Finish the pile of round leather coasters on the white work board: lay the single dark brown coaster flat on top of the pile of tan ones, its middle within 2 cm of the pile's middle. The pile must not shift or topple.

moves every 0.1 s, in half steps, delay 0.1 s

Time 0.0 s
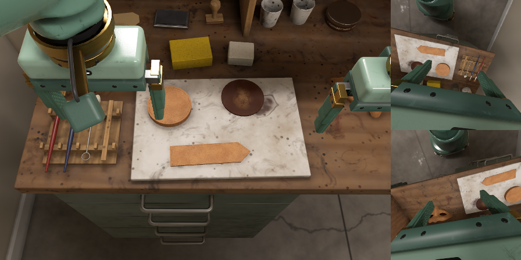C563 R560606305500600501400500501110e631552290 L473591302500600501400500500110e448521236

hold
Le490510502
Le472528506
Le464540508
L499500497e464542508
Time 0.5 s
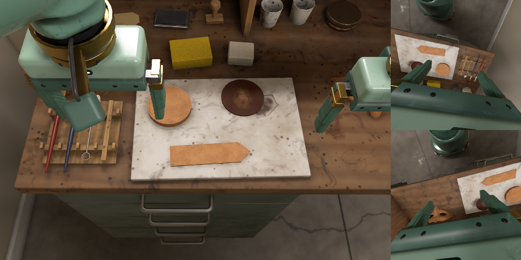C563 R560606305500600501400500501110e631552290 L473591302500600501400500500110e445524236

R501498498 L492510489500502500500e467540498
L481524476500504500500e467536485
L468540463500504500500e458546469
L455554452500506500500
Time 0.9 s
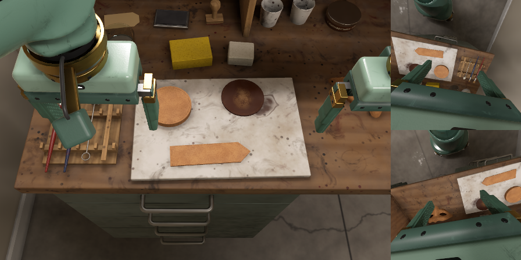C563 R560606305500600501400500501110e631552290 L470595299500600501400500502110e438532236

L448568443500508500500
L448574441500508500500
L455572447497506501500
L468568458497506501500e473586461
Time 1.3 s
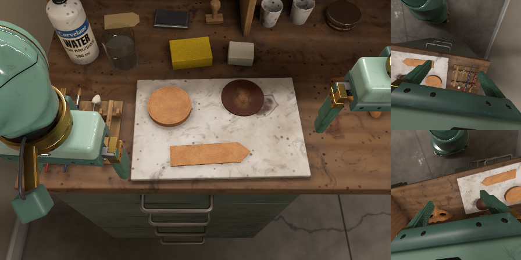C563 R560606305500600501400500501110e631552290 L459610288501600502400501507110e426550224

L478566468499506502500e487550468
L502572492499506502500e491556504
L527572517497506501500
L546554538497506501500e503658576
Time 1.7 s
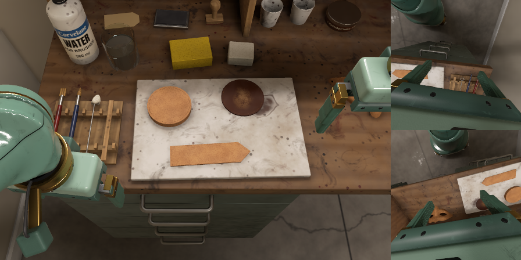C563 R560606305500600501400500501110e631552290 L457625284500600501401500511110e422565220

L553530550499506502500e519656584
L562518558502506501500e536616596
L572512565502506501500e547578604
L579510573502508501500e556550609
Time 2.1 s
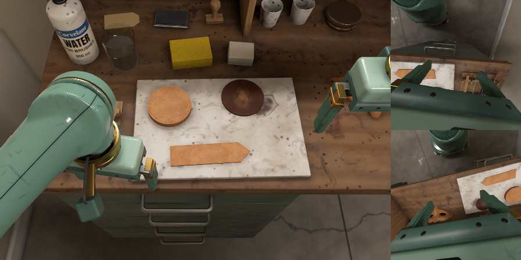C563 R560606305500600501400500501110e630552290 L469632295501600500401501515110e425595237

L583508578502508501500e558524605
L582506575502508501500e560510597
L581506574500508500500e563504590
L580506576500506500500
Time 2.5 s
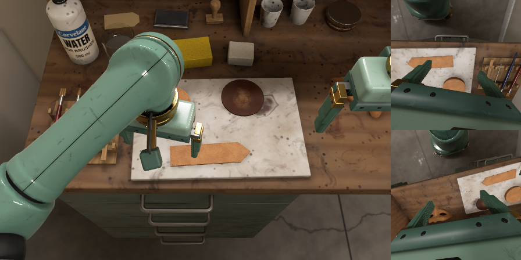C563 R560606305500600501400500501110e631552290 L487634312500600500402500521110e438602260

L582506575503506499500
L582510575503508499500e578502566
L581512574501508498500
L581514574503506499500
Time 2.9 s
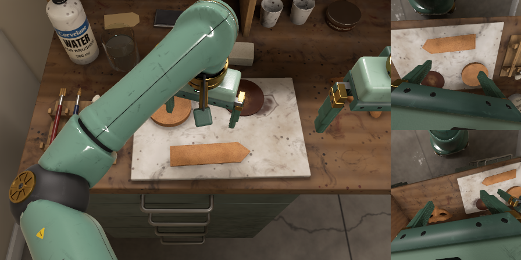C563 R560606305500600501400500501110e631552290 L504636328499600499404499526110e454602277

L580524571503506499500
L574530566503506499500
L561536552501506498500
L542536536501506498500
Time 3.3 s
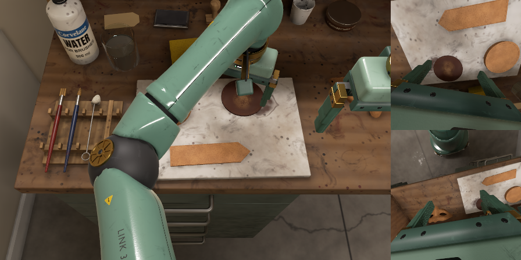C563 R560606305500600501400500501110e631552290 L521641343499600499405500531110e476604287

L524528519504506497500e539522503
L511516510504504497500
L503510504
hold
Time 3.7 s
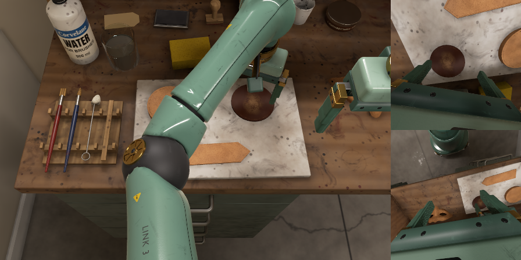C563 R560606305500600501400500501110e631552290 L526646347500600499406500535110e486607289

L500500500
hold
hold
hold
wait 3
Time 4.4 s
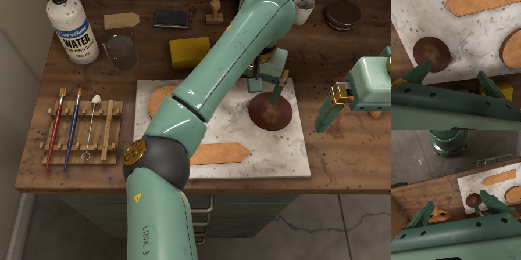C563 R560606305500600501400500501110e631552290 L526647347500600500406500534110e486607289

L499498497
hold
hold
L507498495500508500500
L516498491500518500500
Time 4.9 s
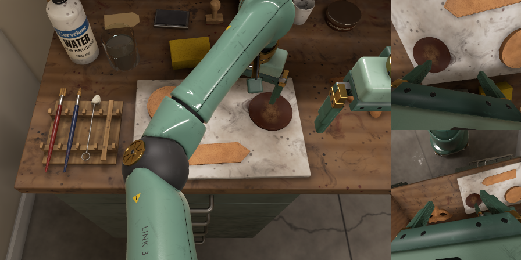C563 R560606305500600501400500501110e631552290 L526647347500600500406500535110e486607289

L528498485500526500500
L535498480500532500500
L541498479500534500500
L543498478500536500500
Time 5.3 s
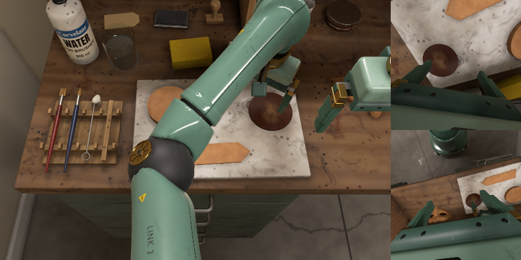C563 R560606305500600501400500501110e631552290 L533646344500600500416500554110e488608289

L538498479500534500500
L529498484500532500500
L519500490500526500500
L510500494500518500500
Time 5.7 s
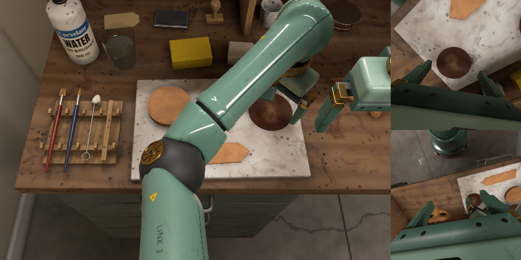C563 R560606305500600501400500501110e631552290 L540646340500600500431500573110e491609289

L504498497500510500500
hold
hold
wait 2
L500514500
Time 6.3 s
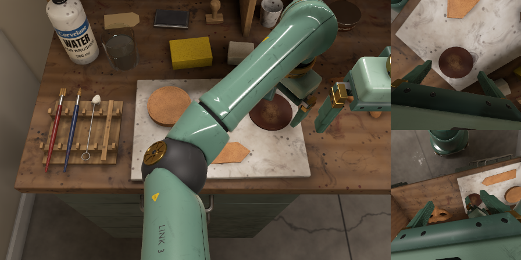C563 R560606305500600501400500501110e631552290 L541646339500600500436500577110e492609289

L500528500
L501534498500498500500
L501530498e510522489
L500522500
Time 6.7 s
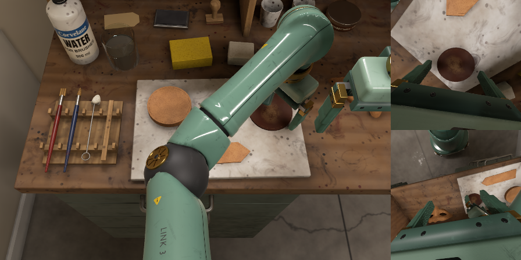C563 R560606305500600501400500501110e631552290 L541651340500600500436500577110e493612287

L500512500
hold
L499500497
L499500497
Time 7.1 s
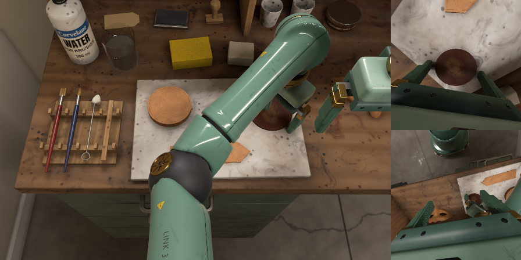C563 R560606305500600501400500501110e631552290 L541655340500600500435500576110e494614286

hold
hold
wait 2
L500498500500500500496
hold
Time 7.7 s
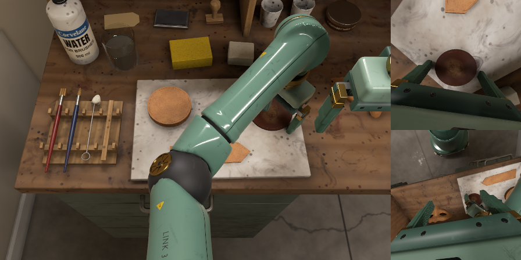C563 R560606305500600501400500501110e631552290 L541655340500600500435500576110e494615286

L501498498500500500496
L501500498500500500496
L500500500500500500496
L500498500500500500496
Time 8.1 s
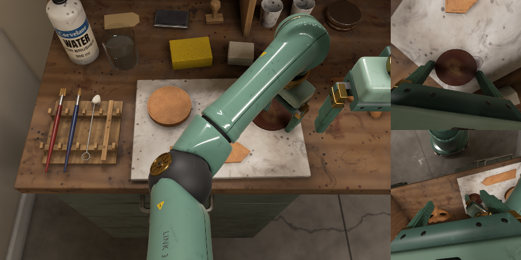C563 R560606305500600501400500501110e631552290 L541655340500600500435500576100e494615286

L501498498500500500496
L501500498500500500496
L498500499500500500496
hold
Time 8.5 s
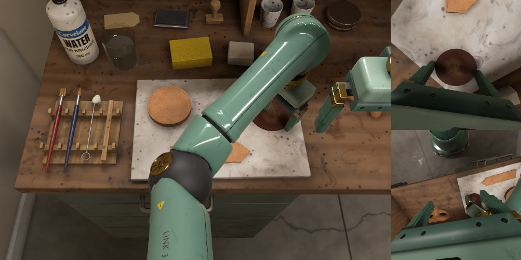C563 R560606305500600501400500501110e631552290 L541655340500600500435500576095e494614286

L498492499500500500496
L496480498
L485462499
L468448501
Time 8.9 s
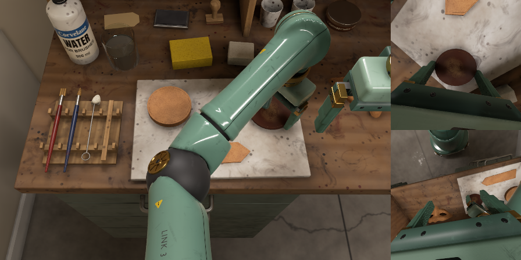C563 R560606305500600501400500501110e631552290 L540652340500600500435500576095e494614287

L442446503
L417454504
L401466504e420472494
L396478504e422478486
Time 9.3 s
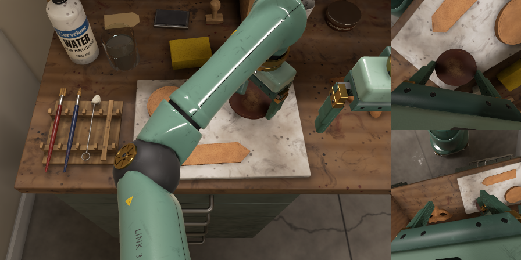C563 R560606305500600501400500501110e631552290 L526642340500600500435500576095e483608288

L394490503
L394500503
L402506502
L417510504
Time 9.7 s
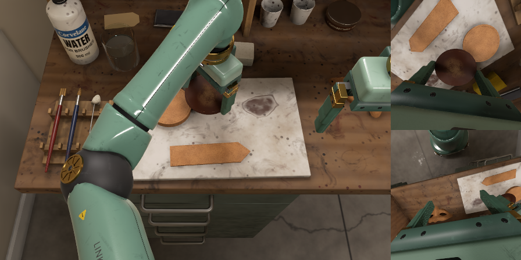C563 R560606305500600501400500501110e631552290 L503640341500600500436500576095e467605283

L440510502
L463508501e490510488
L482506500
hold
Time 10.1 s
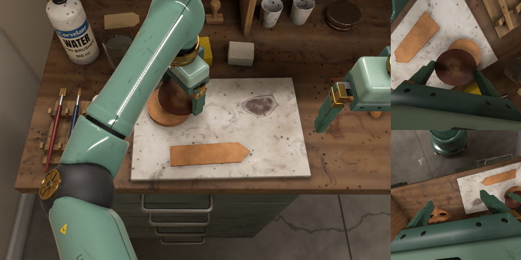C563 R560606305500600501400500501110e631552290 L492642342500600500435500576095e461607279

L498500499
L498498499500502500500
hold
L501500498
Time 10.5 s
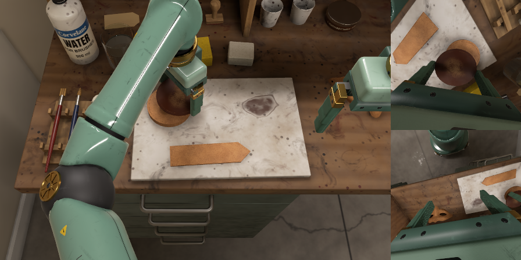C563 R560606305500600501400500501110e631552290 L491642342500600500436500577095e461607279

hold
hold
hold
L489504499
L479512498
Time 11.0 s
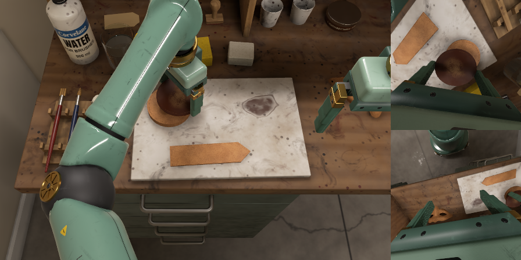C563 R560606305500600501400500501110e631552290 L491643342500600500436500577095e461607279

L474522498500498500500
L476528499
L485528499
L494524499
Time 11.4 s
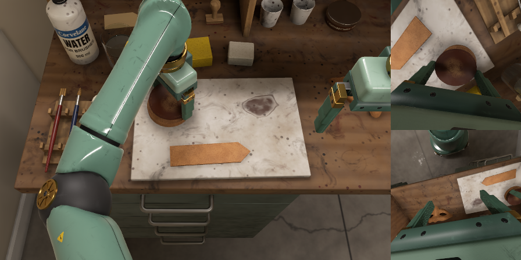C563 R560606305500600501400500501110e631552290 L486647342500600500435500576095e460610277

L499516497
L501506498
hold
hold
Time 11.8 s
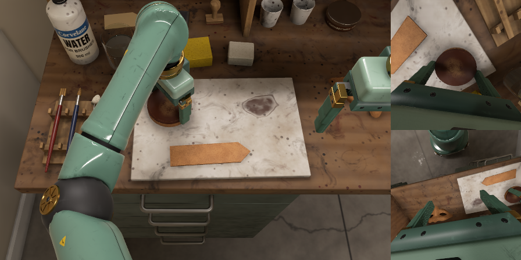C563 R560606305500600501400500501110e631552290 L486651342500600500436500576095e460612276

hold
hold
L500496500
hold
L501496498500500500516
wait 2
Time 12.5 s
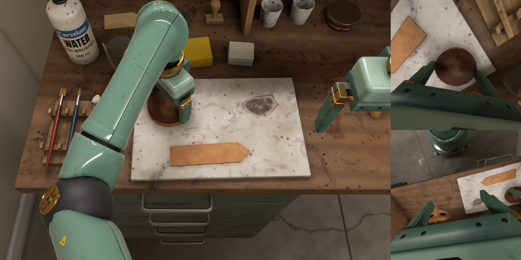C563 R560606305500600501400500501110e631552290 L486651342500600500436500576096e460612276

hold
L498498499
L498490499
L501478498
L502460496
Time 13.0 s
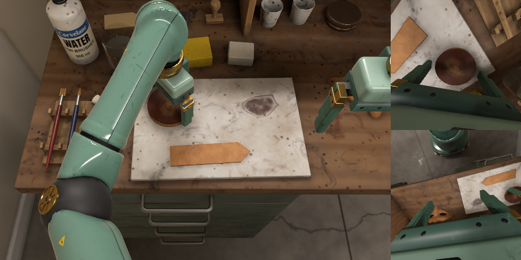C563 R560606305500600501400500501110e631552290 L485650342500600500435500576110e460611276

L504446493
L507432486
L511424479
L517422468
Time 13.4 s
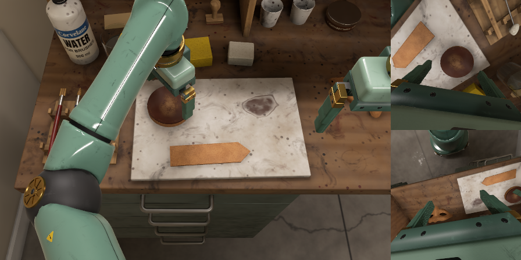C563 R560606305500600501400500501110e631552290 L486639340500600500435500576110e456605277

L521428459
L521444459498502499500
L517458464e478454495
L512474473e482462495
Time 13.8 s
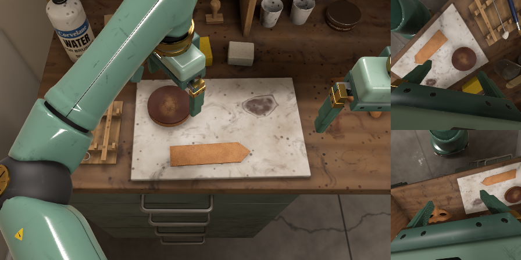C563 R560606305500600501400500501110e631552290 L490624333500600501436499577110e451593277

L510484481e488476496
Le496488498
hold
hold
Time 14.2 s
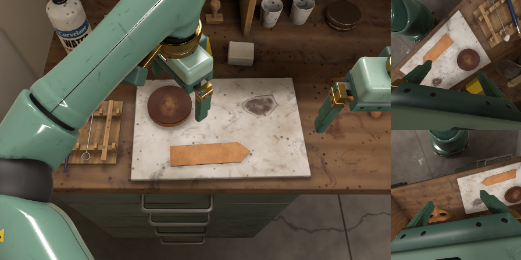C563 R560606305500600501400500501110e631552290 L492620329500600500436500577110e448588276

hold
hold
hold
hold
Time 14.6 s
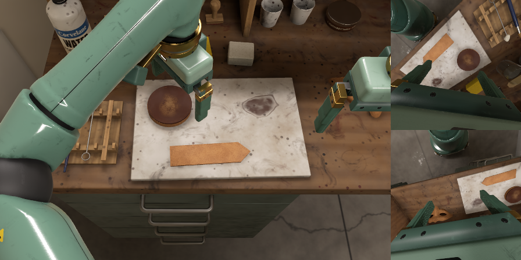C563 R560606305500600501400500501110e631552290 L492620329500600500436500577110e448588276

hold
hold
hold
hold
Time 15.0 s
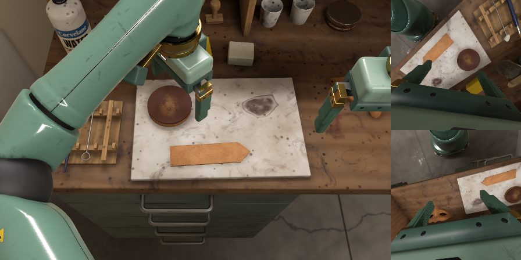C563 R560606305500600501400500501110e631552290 L492620329500600500436500577110e448588276

hold
hold
hold
hold
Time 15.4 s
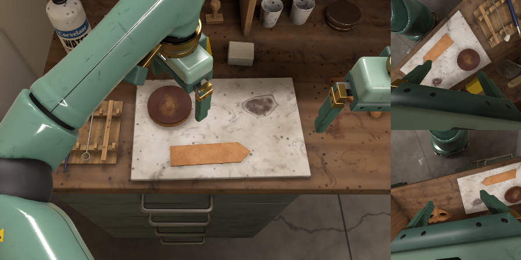C563 R560606305500600501400500501110e631552290 L492620329500600500436500577110e448588276

done
